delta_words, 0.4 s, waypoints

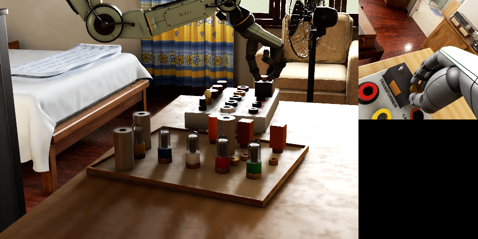R 245 321 1544, 0 100 0, 98 0 21, 15, tips 19 40 148, 31 74 150, 8 74 149, -13 52 67. Camera 433, -1 28 96, 100 2 0

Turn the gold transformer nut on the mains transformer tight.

R right 1 cw 29 close 15t503517495i498490497m500494498r500500500
